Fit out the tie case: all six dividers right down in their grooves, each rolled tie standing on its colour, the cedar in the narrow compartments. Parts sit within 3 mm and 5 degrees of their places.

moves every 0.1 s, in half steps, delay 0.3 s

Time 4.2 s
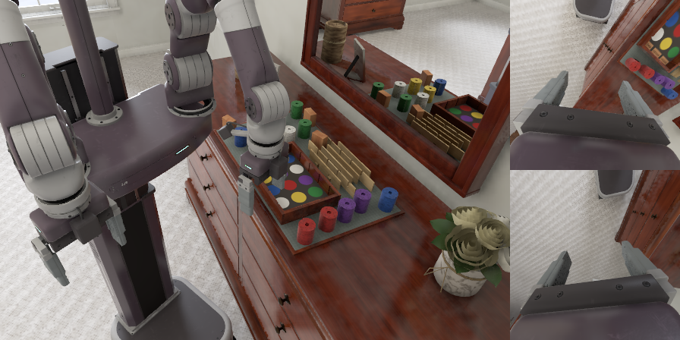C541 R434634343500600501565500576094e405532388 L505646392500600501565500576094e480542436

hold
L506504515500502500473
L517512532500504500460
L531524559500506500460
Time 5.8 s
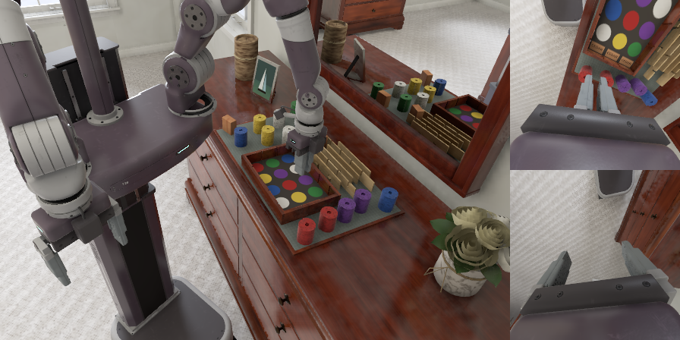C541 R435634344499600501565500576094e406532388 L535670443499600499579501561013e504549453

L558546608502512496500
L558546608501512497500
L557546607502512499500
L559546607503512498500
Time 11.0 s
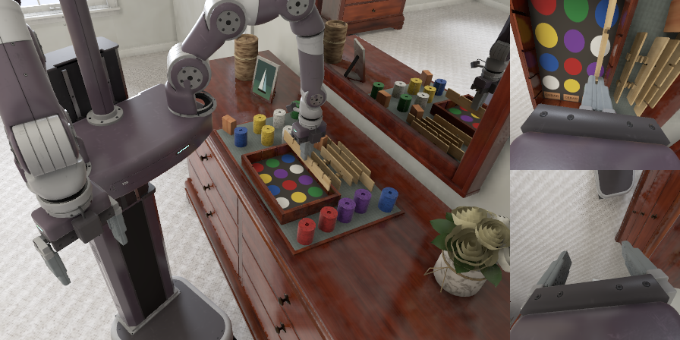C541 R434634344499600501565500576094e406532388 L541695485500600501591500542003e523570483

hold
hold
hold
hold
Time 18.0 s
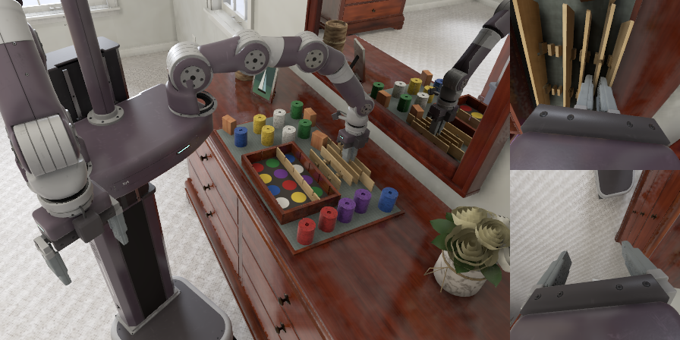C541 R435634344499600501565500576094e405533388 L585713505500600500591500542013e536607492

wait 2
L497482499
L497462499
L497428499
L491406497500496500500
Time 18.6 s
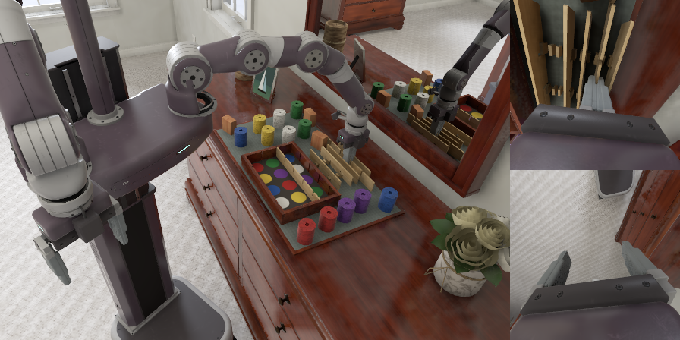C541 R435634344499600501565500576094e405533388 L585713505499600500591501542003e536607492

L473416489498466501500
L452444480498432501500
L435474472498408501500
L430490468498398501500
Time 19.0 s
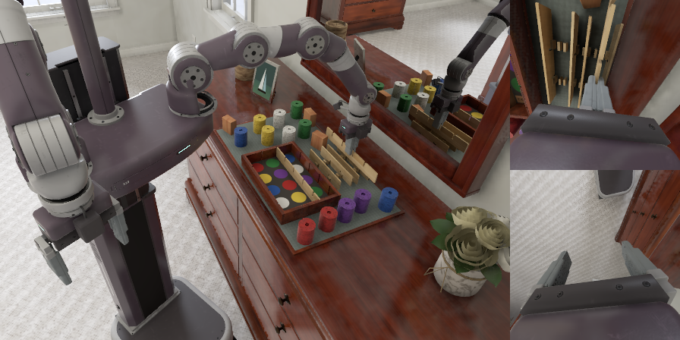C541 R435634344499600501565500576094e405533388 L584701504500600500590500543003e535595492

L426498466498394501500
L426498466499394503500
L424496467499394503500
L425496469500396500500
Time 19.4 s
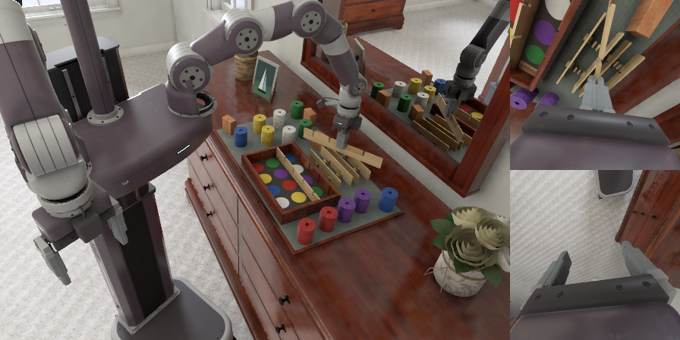C541 R435634344499600501565500576094e405533388 L573694499500600500551500586003e531582490

L425498469500394500500
L427498468500394500500
L427498468501394502500
Re500502500 L427498468501396502500e493480483
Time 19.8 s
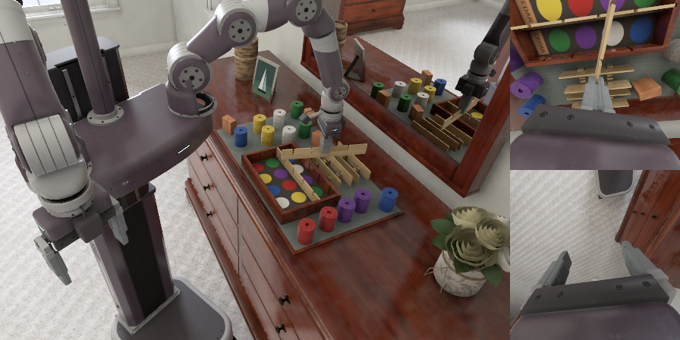C541 R435634344499600501565500576094e405533388 L558694493500600500478500597003e527574487

L427498468500394500500
L427498468499392498500
L428500467497394499500
L432504469498400501500
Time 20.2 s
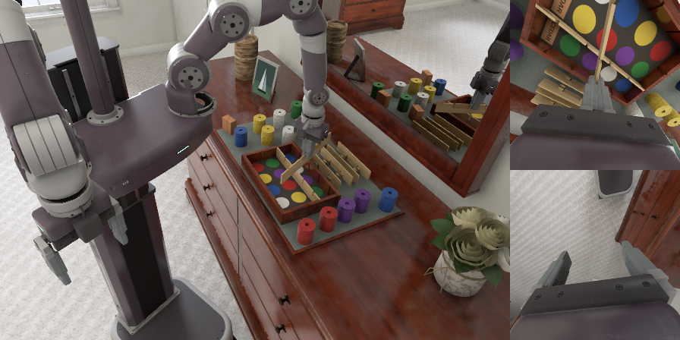C541 R435634344499600501565500576094e405533388 L543694486499600501417499556003e524569483

L445512477498420501500
Re500502500 L463520485498444501500e510518493
Re502494496 L479526490498470501500e508512502
Re502496496 L488530496e517530500
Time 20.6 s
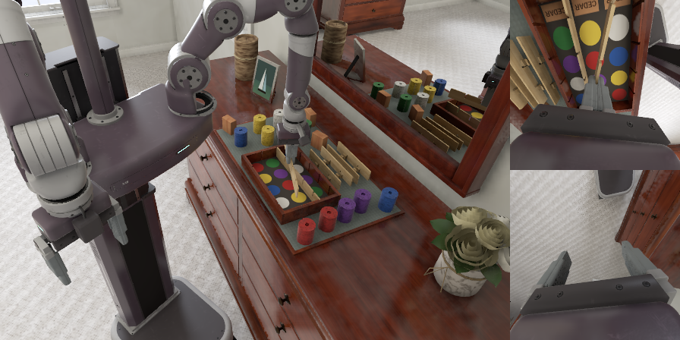C541 R435634344499600501565500576094e405533388 L529694480499600500401499484003e522567480

L494520499e513522501
Le506508501
hold
hold
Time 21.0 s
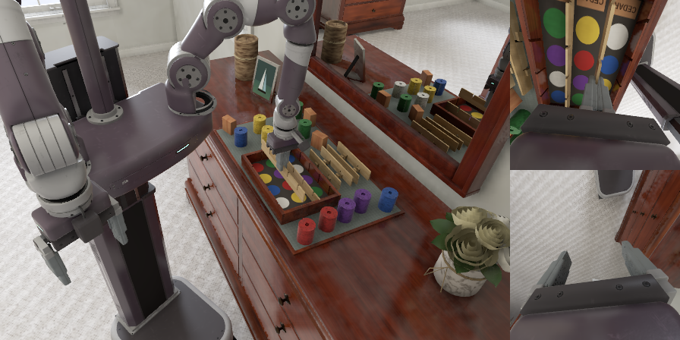C541 R435634344499600501565500576094e406532388 L523699478498600499409498458003e524572479

hold
hold
hold
hold
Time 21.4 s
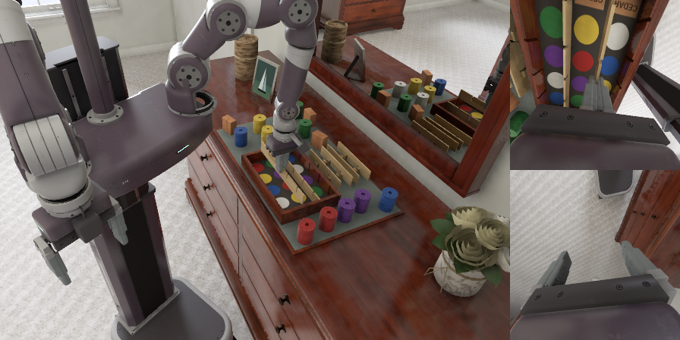C541 R435634344499600501565500576094e405533388 L523700478498600499409498459003e524573479

L500502500501500497500
L499506498
L496504498
L493502497
L492502498
L492502498
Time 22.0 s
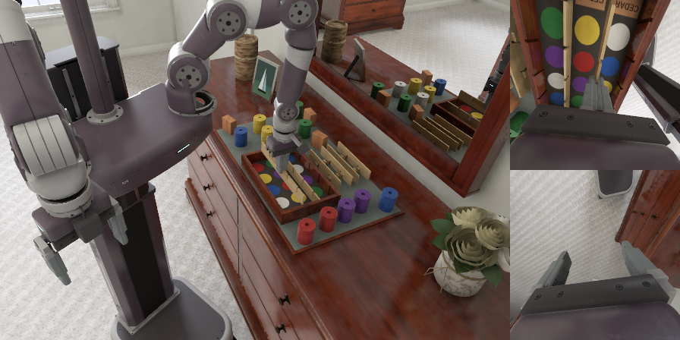C541 R435634344499600501565500576094e405533388 L523701478499600500409499459003e525574478

L494502499
L494504499
hold
hold
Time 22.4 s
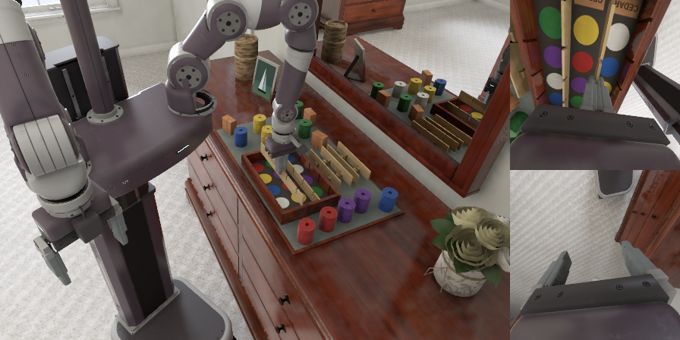C541 R435634344499600501565500576094e405533388 L523701477500600500409500458003e525574478

hold
L496512501
L497526499
L497534499
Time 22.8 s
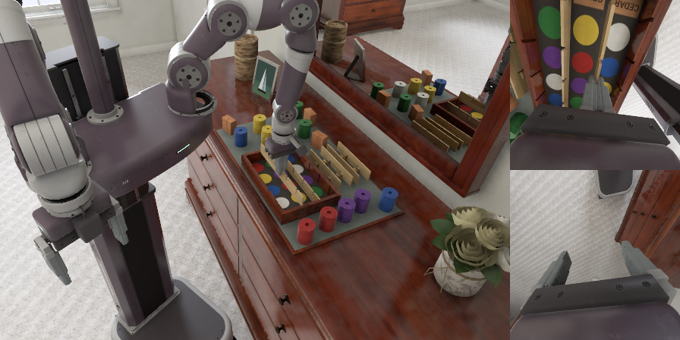C541 R435634344499600501565500576094e405533388 L523702477500600500409500458003e525575478

L498536501500500500500
L498528501
L498516501
hold
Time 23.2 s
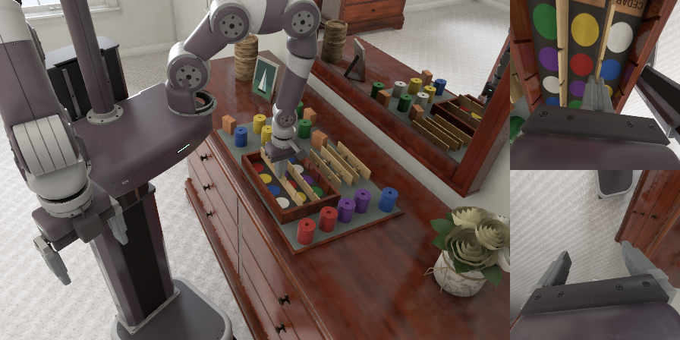C541 R435634344499600501565500576094e405533388 L523707477500600500409500458003e527580479

L497500499500500500510
hold
hold
hold
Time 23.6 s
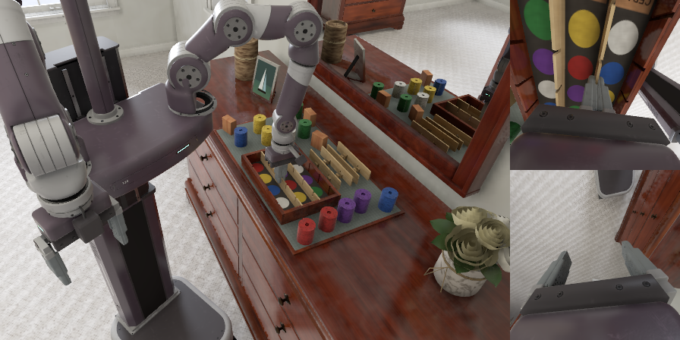C541 R435634344499600501565500576094e405533388 L523711477500600500409500458003e528584479

hold
hold
L498454501
L505416504
L539426517501500504500
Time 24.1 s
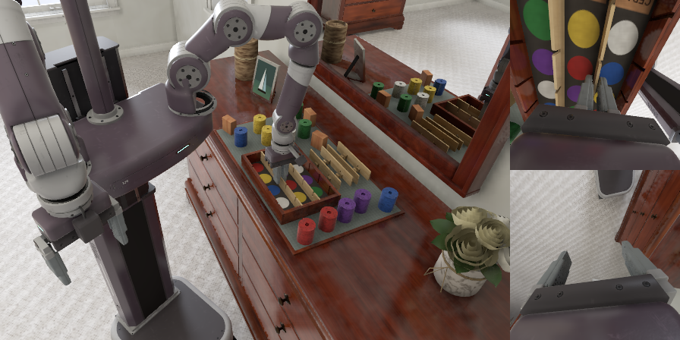C541 R435634344499600501565500576094e405533388 L523711477499600500409499458013e529584479

L577462534500500510500
L605484547501500509500
L616494551
L616498551501500497500
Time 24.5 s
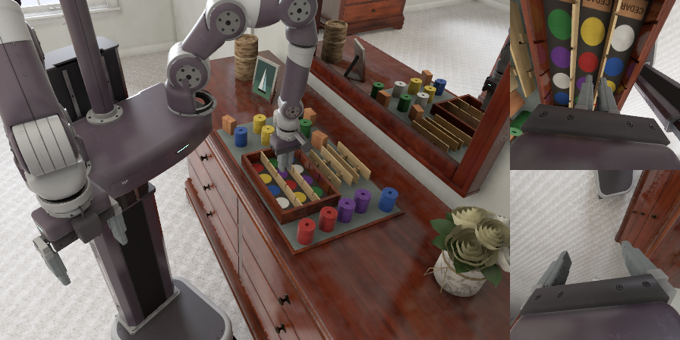C541 R434634344499600501565500576094e406533388 L528699480498600500409498459013e524573479

L609502546500500493500
L583512535500500493500
L555526523500500493500
L528532512
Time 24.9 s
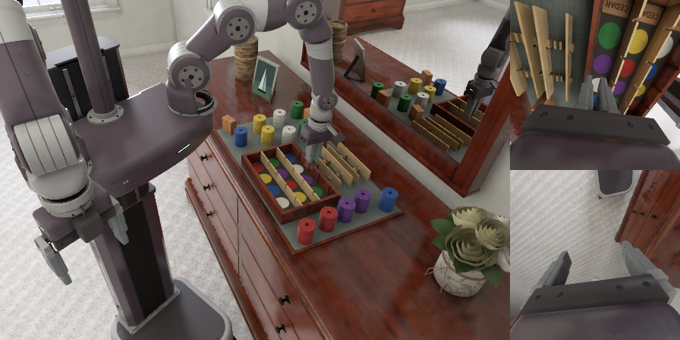C541 R435634344499600501565500576094e405533388 L552698490496600499409496459013e528576484

L512530506
L501518502
hold
L496498498501500497500
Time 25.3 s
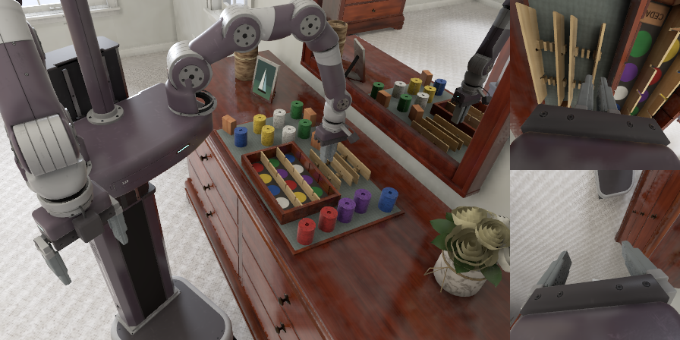C541 R435634344499600501565500576094e405533388 L563704494498600499409498458013e531584488

hold
hold
hold
L497514499
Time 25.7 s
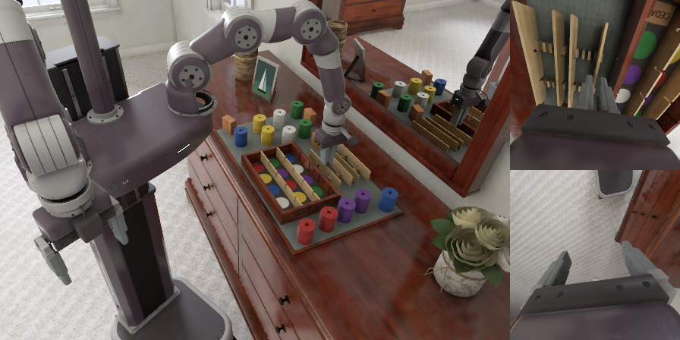C541 R435634344499600501565500576094e405533388 L563706494499600499409499458013e532586488

L497528499
L496534498
L497530499
L497518499
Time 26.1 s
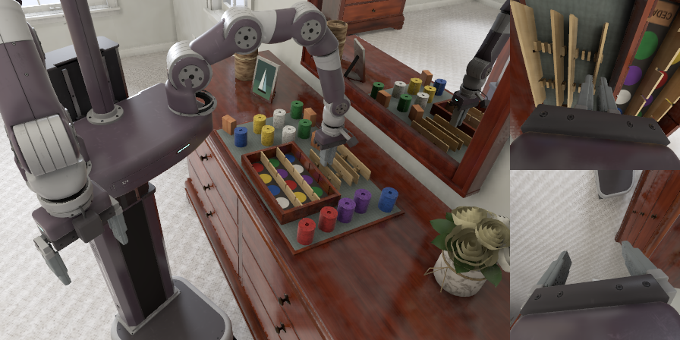C541 R435634344499600501565500576094e405533388 L563708494500600499409499458013e532587488

hold
L497498499
L497498499502500499487
L497498499
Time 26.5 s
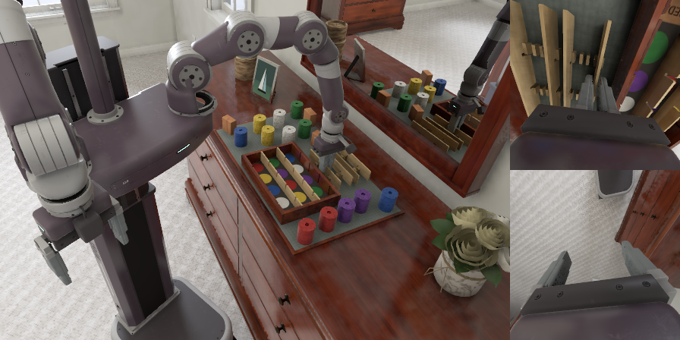C541 R435634344499600501565500576094e405533388 L563713494500600499409499458013e534593488

L497498499500500500500
hold
hold
hold
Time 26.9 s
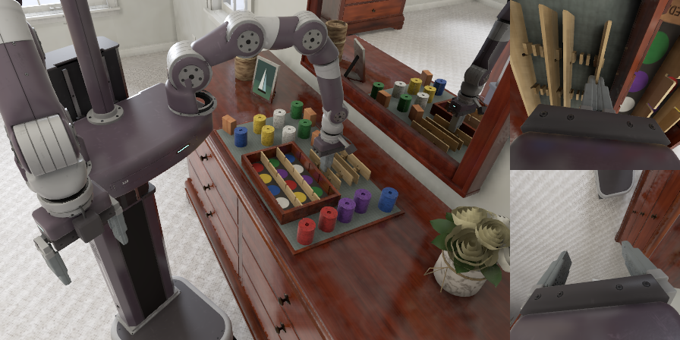C541 R435634344499600501565500576094e405533388 L563713494500600500409500458003e534593488

L497480499
L494458499
L488428501500506500500
L474412501500518500500
L446432503498552501500
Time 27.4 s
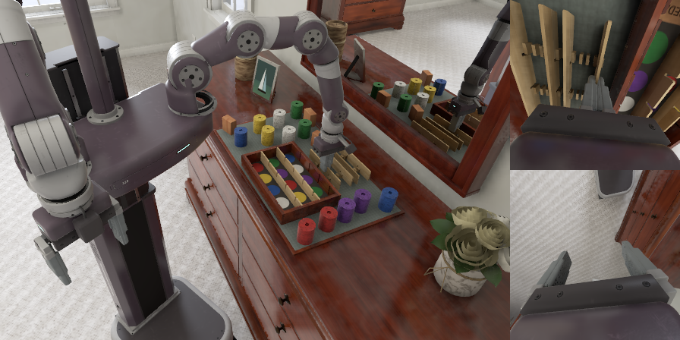C541 R435634344499600501565500576094e405533388 L563712494500600500409500458003e533592488

L419466505498588501500
L404490508497608499500
L398498510500610500500
L395500509503610501500
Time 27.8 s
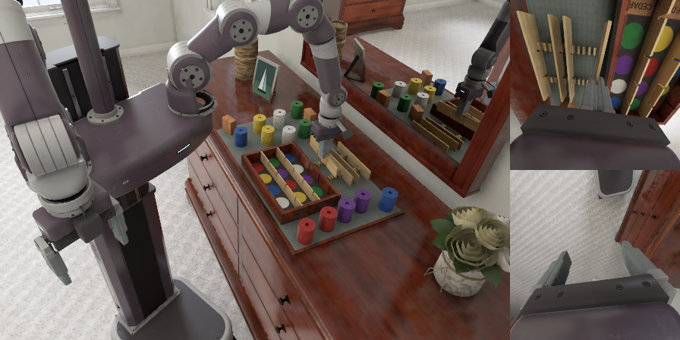C541 R435634344499600501565500576094e405533388 L558698494500600499403500474003e528577488

L396500508503610501500
L410502506503600501500
Re500502500 L427506507503586501500e490500521
Re500504500 L448516502501554502500e510510525
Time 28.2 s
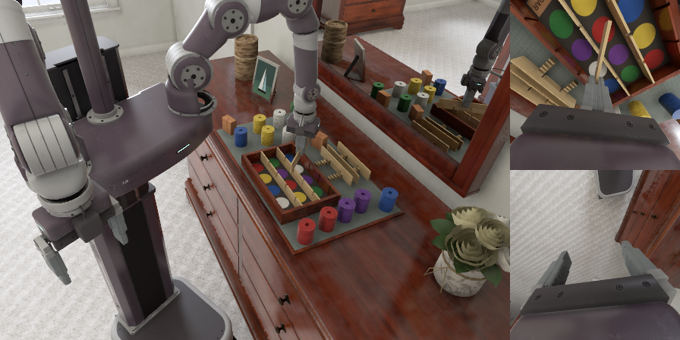C541 R435634344499600501565500576094e405533388 L538697496501600499413501550003e521572492

L470522502498524501500
L488516501
hold
hold
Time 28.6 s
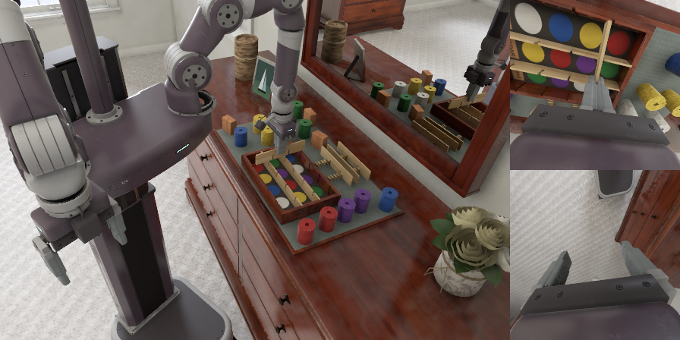C541 R434634344499600501565500576094e405533388 L522698497500600500456500590003e518571496

hold
hold
hold
L498498501
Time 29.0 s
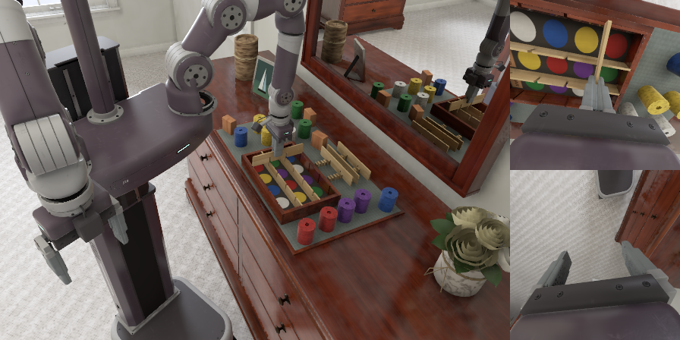C541 R435634344499600501565500576094e405533388 L521700498500600499459501591003e519573498

hold
hold
hold
L497502499
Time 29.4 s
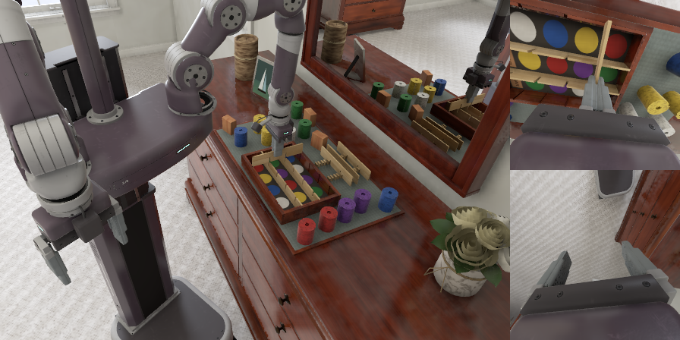C541 R435634344499600501565500576094e405533388 L521700498500600499459501591003e519573498

L498506501
L497506502
L496502505
L495502506
L496502505
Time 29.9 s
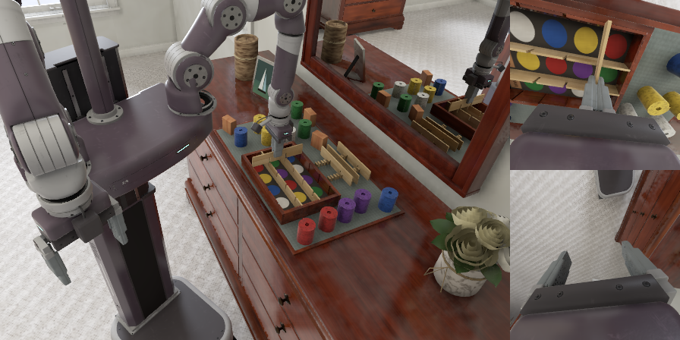C541 R435634344499600501565500576094e405533388 L521701498500600499458501591003e519574498

L498502504
L498506501503500501500
hold
hold
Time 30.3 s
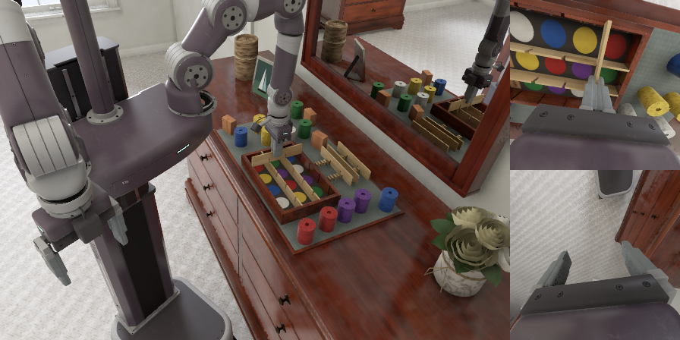C541 R435634344499600501565500576094e405533388 L521701498500600499458501591003e519574499

hold
hold
L498510501
L498524501
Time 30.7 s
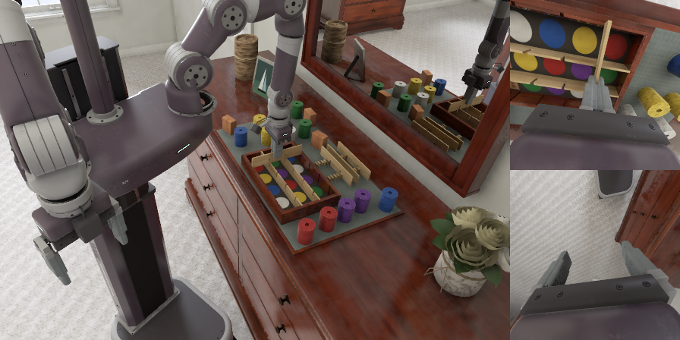C541 R435634344499600501565500576094e405533388 L521702498500600499458500591003e519575499

L498536501
L499536498
L499528498
L499516498
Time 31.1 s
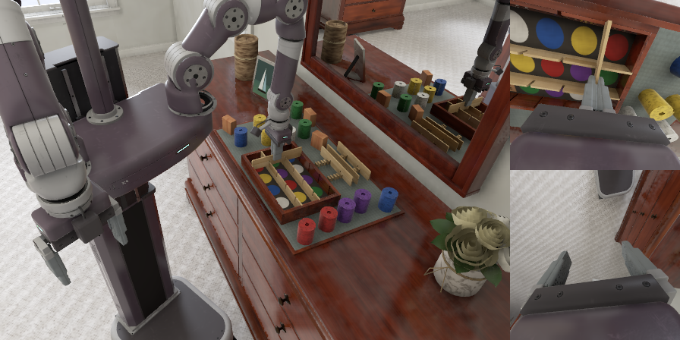C541 R435634344499600501565500576094e405533388 L521706498500600500458500591003e520578499

hold
L497500499500500500510
hold
hold
